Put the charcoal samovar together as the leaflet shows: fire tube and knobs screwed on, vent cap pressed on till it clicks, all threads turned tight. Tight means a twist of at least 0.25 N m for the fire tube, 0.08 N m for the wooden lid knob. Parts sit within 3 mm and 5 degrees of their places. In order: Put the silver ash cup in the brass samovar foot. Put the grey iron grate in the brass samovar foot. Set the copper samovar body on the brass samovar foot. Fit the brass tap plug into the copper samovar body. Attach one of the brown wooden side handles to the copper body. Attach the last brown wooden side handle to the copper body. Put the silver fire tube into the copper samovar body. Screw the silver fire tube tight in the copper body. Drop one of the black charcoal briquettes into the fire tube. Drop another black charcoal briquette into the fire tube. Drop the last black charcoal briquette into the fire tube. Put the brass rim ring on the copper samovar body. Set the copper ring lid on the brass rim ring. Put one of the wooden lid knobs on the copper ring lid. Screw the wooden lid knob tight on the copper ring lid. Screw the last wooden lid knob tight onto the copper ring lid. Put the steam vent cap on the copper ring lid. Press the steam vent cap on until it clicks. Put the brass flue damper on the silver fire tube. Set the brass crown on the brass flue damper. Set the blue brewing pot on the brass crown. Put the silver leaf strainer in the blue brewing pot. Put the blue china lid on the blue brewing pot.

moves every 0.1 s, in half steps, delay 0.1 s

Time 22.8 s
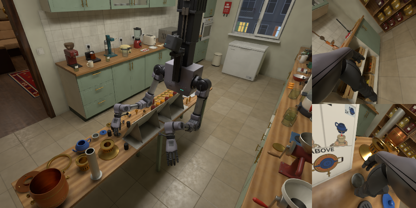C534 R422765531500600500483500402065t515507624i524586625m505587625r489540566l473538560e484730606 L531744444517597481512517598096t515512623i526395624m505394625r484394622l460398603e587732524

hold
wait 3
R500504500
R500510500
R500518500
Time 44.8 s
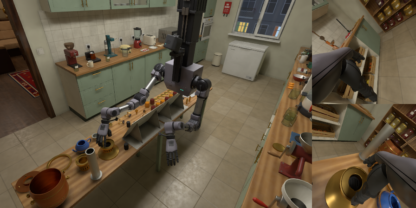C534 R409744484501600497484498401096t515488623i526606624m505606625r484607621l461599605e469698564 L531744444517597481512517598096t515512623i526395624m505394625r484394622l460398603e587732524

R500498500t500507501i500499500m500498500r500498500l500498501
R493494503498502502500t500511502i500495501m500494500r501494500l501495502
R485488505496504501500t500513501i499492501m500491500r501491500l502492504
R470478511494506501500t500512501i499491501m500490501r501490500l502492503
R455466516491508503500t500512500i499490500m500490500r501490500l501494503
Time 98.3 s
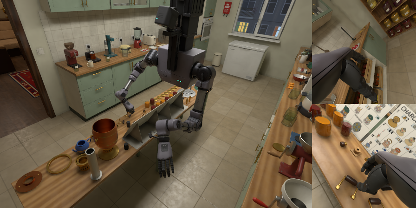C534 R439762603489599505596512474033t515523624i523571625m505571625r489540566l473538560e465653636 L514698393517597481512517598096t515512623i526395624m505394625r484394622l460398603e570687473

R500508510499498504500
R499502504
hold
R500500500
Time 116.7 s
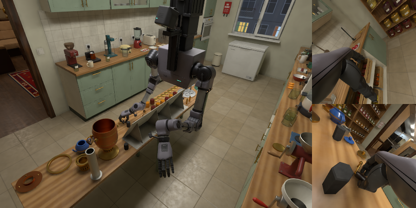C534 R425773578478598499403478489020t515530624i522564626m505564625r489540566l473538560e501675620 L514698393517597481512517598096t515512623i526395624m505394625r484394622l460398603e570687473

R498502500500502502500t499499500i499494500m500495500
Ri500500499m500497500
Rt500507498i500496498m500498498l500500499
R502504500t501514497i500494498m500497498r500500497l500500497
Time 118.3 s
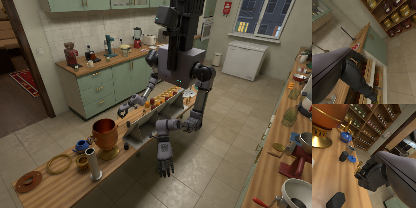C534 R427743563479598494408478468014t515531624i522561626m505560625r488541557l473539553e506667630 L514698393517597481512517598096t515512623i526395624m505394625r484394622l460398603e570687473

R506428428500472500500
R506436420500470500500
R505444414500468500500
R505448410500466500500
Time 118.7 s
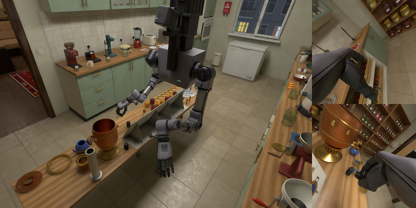C534 R428727546480598490416478450014t515531624i522561626m505560625r488542556l472539551e509672624 L514698393517597481512517598096t515512623i526395624m505394625r484394622l460398603e570687473

R508450408500466500500
R508452408500466500500
R506454408500466500500
R504458419500470500500
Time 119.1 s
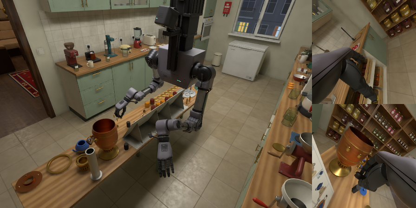C534 R430717525484597485432478430014t515531624i522561626m505560625r488542556l472539551e509683606 L514698393517597481512517598096t515512623i526395624m505394625r484394622l460398603e570687473

R504464432500476500500
R505474450500482500500
R503484468500488500500
R500492488500494500500
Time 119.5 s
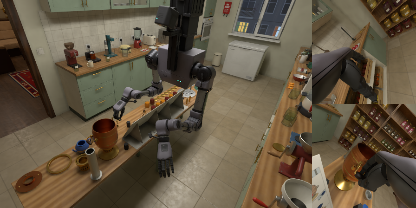C534 R431710512486597482445478420014t515531624i522561626m505560625r488542556l472539551e507688593 L514698393517597481512517598096t515512623i526395624m505394625r484394622l460398603e570687473

hold
hold
hold
hold
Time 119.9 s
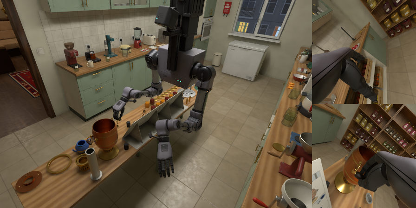C534 R431709511486597482446478419014t515531624i522561626m505560625r488542556l472539551e506688593 L514698393517597481512517598096t515512623i526395624m505394625r484394622l460398603e570687473

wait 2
R500502500
R500508500500502498500
R500512502
R500510502500502498500
R499510504
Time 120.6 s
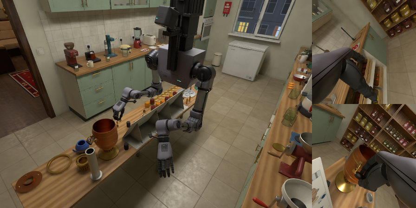C534 R431711511487598482445478419014t515531624i522561626m505560625r488542556l472539551e507688593 L514698393517597481512517598096t515512623i526395624m505394625r484394622l460398603e570687473

R500510502498502498500
R500510502
R500510500
R500510500t503516495r500501500l500501500
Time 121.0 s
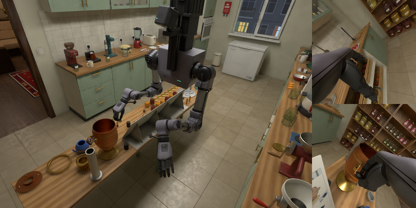C534 R431713512488598482444479420014t515531624i522561626m505560625r488542556l472539551e506687595 L514698393517597481512517598096t515512623i526395624m505394625r484394622l460398603e570687473

R500510500
R500510500
R500508500
R500510500
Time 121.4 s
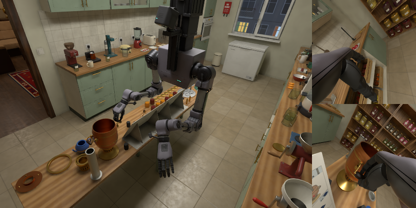C534 R431715512488598482444479420014t516531624i522561626m505560625r488543556l472540551e507687595 L514698393517597481512517598096t515512623i526395624m505394625r484394622l460398603e570687473

R500510500
R500508500
R500508500
R500510500
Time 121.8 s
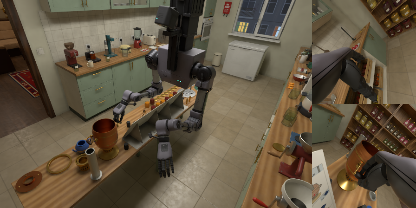C534 R431717512488598482444479420014t516531624i522561626m505560625r488543556l472540551e507687595 L514698393517597481512517598096t515512623i526395624m505394625r484394622l460398603e570687473

R500510500
R500506500
R500502500
hold
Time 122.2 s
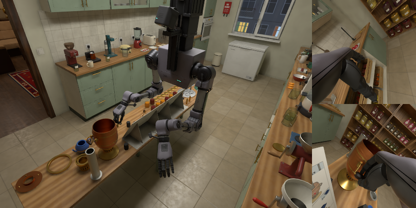C534 R431719512488598482444478420014t516532624i522561625m505560625r488543556l472540551e508687595 L514698393517597481512517598096t515512623i526395624m505394625r484394622l460398603e570687473

hold
Rt501510497i500494498m500496498
Rt500502500i500499500m500499500
Rt500499500i500501500m500501500
hold
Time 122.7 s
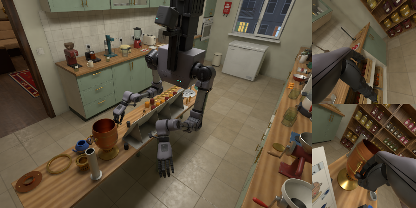C534 R431719512488598482444478420015t516531625i522561626m505560625r488543556l472540551e508687595 L514698393517597481512517598096t515512623i526395624m505394625r484394622l460398603e570687473

Rt500499500i500501500m500501500
Ri500501500m500501500
Rt500496500i500504500m500504500
Rt500493500i501508500m500508500r500498504l500499503
Rr500499505l500499504
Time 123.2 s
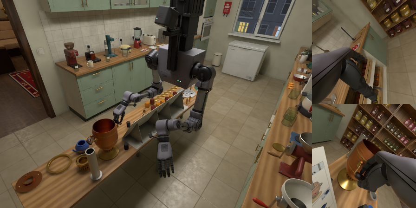C534 R431719512488598482444479420024t515527625i522566626m505565625r488543557l472540551e508687595 L514698393517597481512517598096t515512623i526395624m505394625r484394622l460398603e570687473

Rt500497500m500505500r500499505l500499504
Rr500499505l500499504
Rr500499504l500499504
R500494500r500499504l500499504
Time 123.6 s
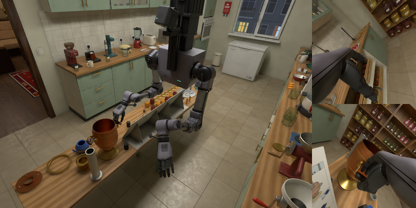C534 R431719512488598482444479420032t515523625i523570626m505570625r489541564l473539557e508687595 L514698393517597481512517598096t515512623i526395624m505394625r484394622l460398603e570687473

R500484500
R498468502l500499501
R498454502498500500500t500499500i500501500m500501500
R493436503492500501500t500495500i500504500m500505500
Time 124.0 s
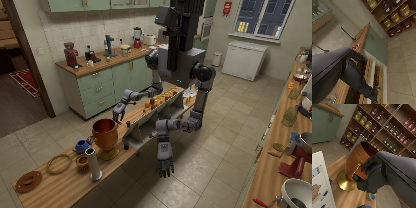C534 R431713512488598481444478420032t515523625i523571626m505570625r489540566l473538559e506687595 L514698393517597481512517598096t515512623i526395624m505394625r484394622l460398603e570687473

R489428502486500500500t500492500i501508500m500508500
R480428497484500497500t500489500i501510500m500510500
R472436483485502495500t500489500i501511500m500511500
R460448461493504495500t500488500i501511500m500511500
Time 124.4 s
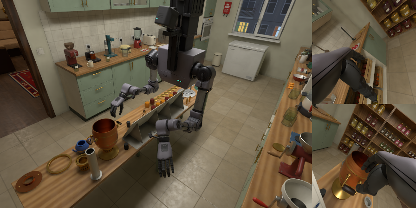C534 R427697510489595471443470424054t515513625i524581626m505581625r489540566l473537559e493685602 L514698393517597481512517598096t515512623i526395624m505394625r484394622l460398603e570687473

R449464441503504492500t500490500i501510500m500510500
R444478425514506490500t500493500
R439484418520506489500
R440486414520504489500
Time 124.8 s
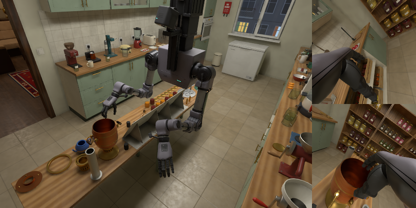C534 R417692497494597477438479424073t515503625i524591626m505591625r489540566l473537559e484690583 L514698393517597481512517598096t515512623i526395624m505394625r484394622l460398603e570687473

R438486412520502489500
R442490411519496493500
R449492410515488496500
R455496411511480498500
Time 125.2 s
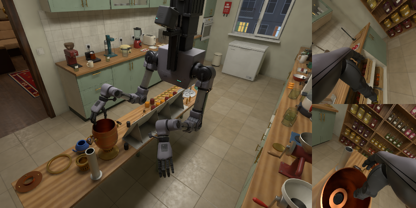C534 R404690478502600492438494421074t515502625i525591626m505591625r489540566l473537559e471685550 L514698393517597481512518598096t515512623i526395624m505394625r484394622l460398603e570687473

R459498410508472499500
R459500406506466501500
R464502404504466501500
R473510410504474503500
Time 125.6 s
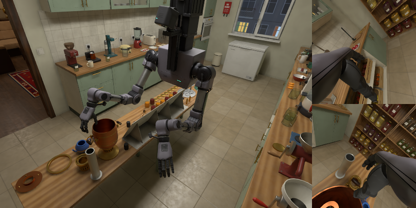C534 R395689458505600499457501410074t515502625i525591626m505591625r489540566l473537559e460673531 L514698393517597481512518598096t515512623i526395624m505394625r484394622l460398603e570687473

R489520413501482504500
R508534418499494504500
R525544425499504506500
R534548433499512506500
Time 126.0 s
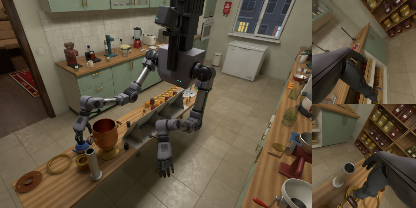C534 R395695438503600501466502406074t515502625i525591626m505591625r489540566l473537559e457659515 L514698393517597481512517598096t515512623i526395624m505394625r484394622l460398603e570687473

R534546443497514506500
R525534460497510506500
R517524474499506504500
R508512489500504502500
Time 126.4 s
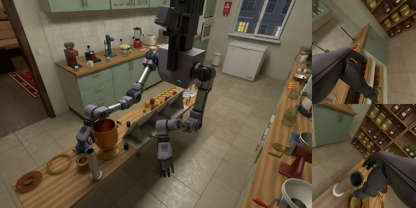C534 R400702429500600501459501409074t515502625i525591626m505591625r489540566l473537559e462657510 L514698393517597481512517598096t515512623i526395624m505394625r484394622l460398603e570687473

hold
hold
R500502500
hold
hold
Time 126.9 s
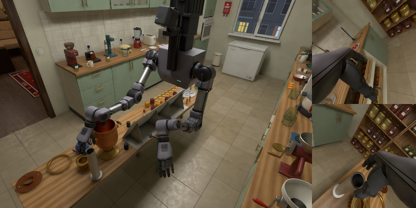C534 R401703428500600500458500409074t515502625i525591626m505591625r489540566l473537559e464657510 L514698393517597481512517598096t515512623i526395624m505394625r484394622l460398603e570687473

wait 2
R500506500
R500514500
R500524502
R500532500
